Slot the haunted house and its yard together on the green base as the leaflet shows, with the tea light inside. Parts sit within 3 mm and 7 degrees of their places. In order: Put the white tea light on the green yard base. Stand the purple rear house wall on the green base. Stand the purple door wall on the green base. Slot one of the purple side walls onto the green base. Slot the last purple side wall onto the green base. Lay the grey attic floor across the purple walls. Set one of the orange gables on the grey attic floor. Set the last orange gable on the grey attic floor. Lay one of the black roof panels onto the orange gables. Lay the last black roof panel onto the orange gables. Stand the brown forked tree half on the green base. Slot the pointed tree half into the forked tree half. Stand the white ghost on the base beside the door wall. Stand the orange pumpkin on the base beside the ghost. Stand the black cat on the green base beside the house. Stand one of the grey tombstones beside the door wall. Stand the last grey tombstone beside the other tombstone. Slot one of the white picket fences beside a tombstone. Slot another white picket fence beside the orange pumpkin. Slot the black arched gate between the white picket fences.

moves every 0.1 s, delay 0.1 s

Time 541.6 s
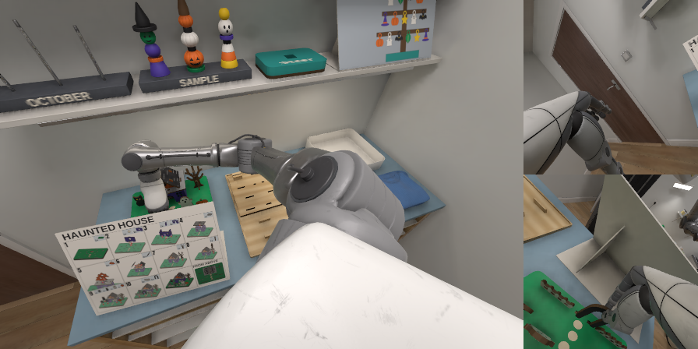C547 R410660351478597512535519408000t517541633i519556635m507549568r489547560e495600362 L353632217461589525575546453104t509510633i525388635m506387635r489387631e432613115 E442547

Rt503529487
R502501500500500501500t503529487
Rt503529486
Rt504529486
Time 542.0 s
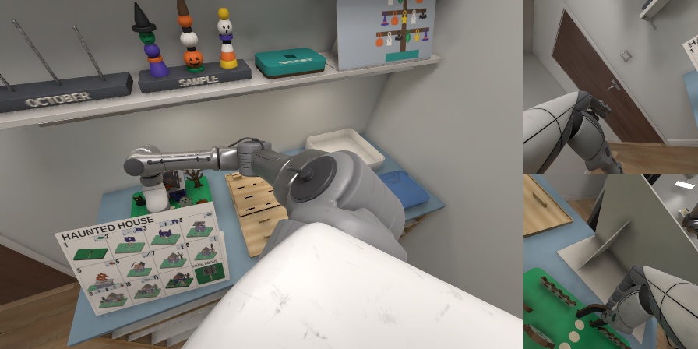C547 R410663351477597512535520408000t517541633i519556635m507549568r489547560e495602361 L353632217461589525575546453104t509510633i525388635m506387635r489387631e431613115 E442547

Rt504529486
Rt504529486
Rt504529487
Rt504529487
R501500501t504529487
Rt504529486
Rt504529486
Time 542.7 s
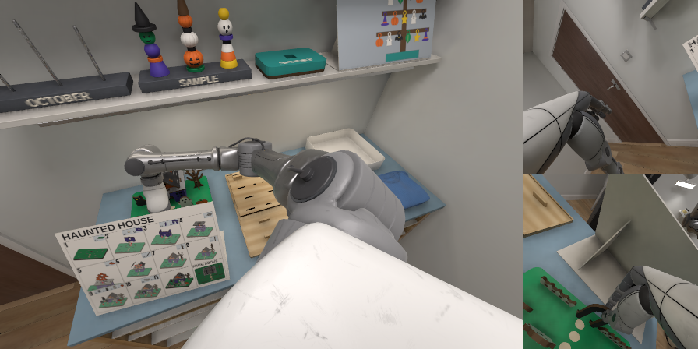C547 R410663351477597512535520408000t517541633i519556635m507549568r489547560e495602361 L353632217461589525575546453104t509510633i525388635m506387635r489387631e431613115 E442547

R502499500t504529486i505472485
Rt504529486
Rt504529487
R501501499500502501500t504529487
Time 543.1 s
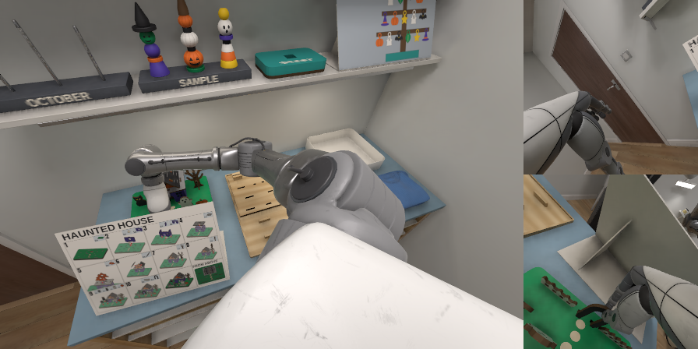C547 R410663351477597512535520408000t517541633i518557635m507549568r489547560e495602361 L353632217461589525575546453104t509510633i525388635m506387635r489387631e431613115 E442547

R501505497499506502500t504529486
R502507496498506502500t504529486
R503506496499503501500t504529486
R502503496t504529486
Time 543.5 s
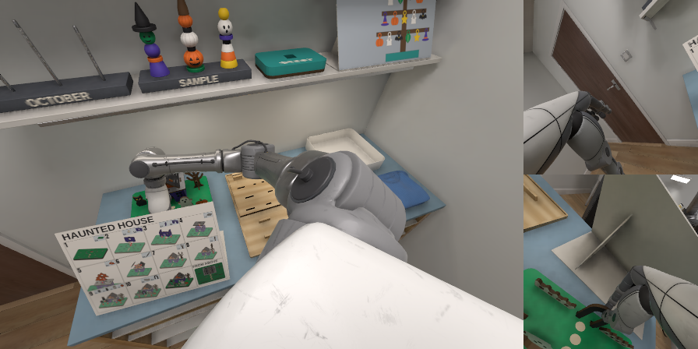C547 R410666350476596512528519406000t517541633i518557635m507549568r489547560e497604361 L353632217461589525575546453104t509510633i525388635m506387635r489387631e431613115 E442547

R502501496499500500500t504529486
R501499499496500499500t504529487
R500499504493500497500t504529487
R499499507491500497500t504529486
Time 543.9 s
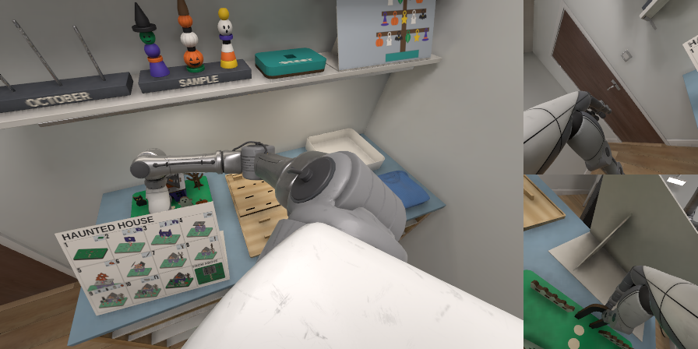C547 R411666349477597509528515405000t517541633i518557635m507549568r489547560e497604360 L353632217461589525575546453104t509510633i525388635m506387635r489387631e431613115 E442547

R498499508490500497500t504529486
R498500508491500497500t504529486
R498501507493500497500t504529486
R499501504496500498500t504529486
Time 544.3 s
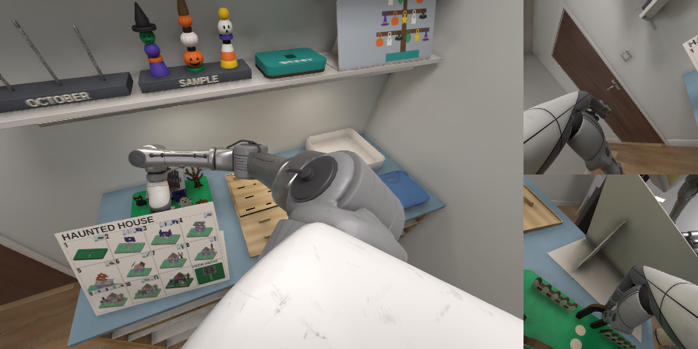C547 R410667352482598495529501404000t517541633i518557635m507549568r489547560e492603359 L353632217461589525575546453104t509510633i525388635m506387635r489387631e431613114 E442547

R500500502t504529486i506471484
Rt504529486
Rt504529487
Rt504529487
Rt504529487
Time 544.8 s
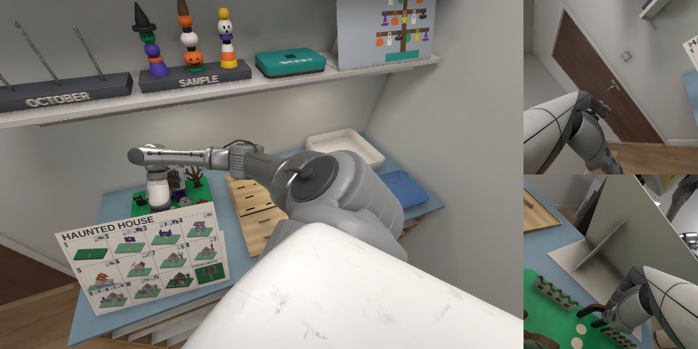C547 R409667353483598493529498404000t517541633i518557635m507549568r489547560e489602358 L353632217461589525575546453104t509510633i525388635m506387635r489387631e432613115 E442547

Rt504529486
R501500501499500500500t504529486
R500500504497499498500t504529486
R499501504496499498500t504529486
R500502502t504529487
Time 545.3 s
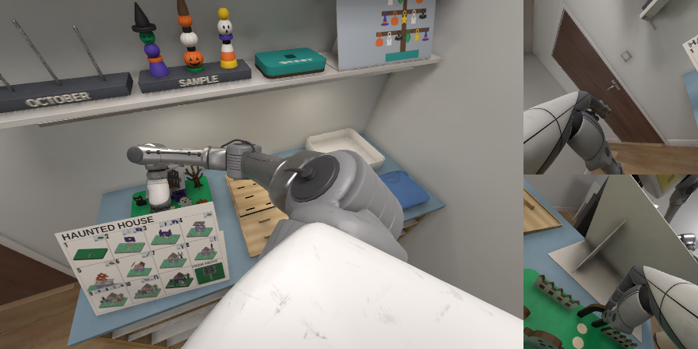C547 R409667354485598490530495405000t517541633i518557635m507549568r489547560e487601358 L353632217461589525575546453104t509510633i525388635m506387635r489387631e431613115 E442547

R501502500t504529487
Rt504529486
Rt504529486
Rt504529486
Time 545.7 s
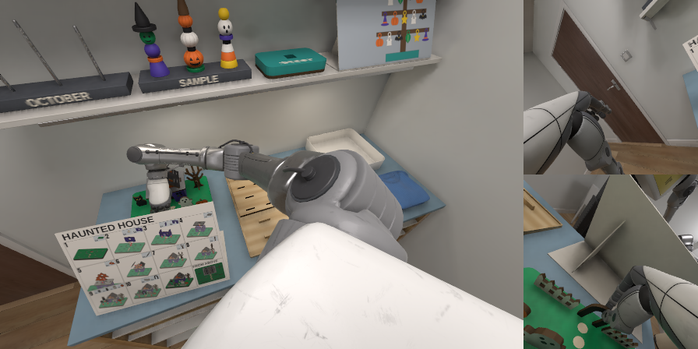C547 R409668354485598489530493405000t517541633i518557635m507549568r489547560e485601357 L353632217461589525575546453104t509510633i525388635m506387635r489387631e431613115 E442547

Rt504529486
R501499500t502515495i503485494
Rt500499500i500499500
R501498500i499500500
Ri499500500
Rt500500499i500501499
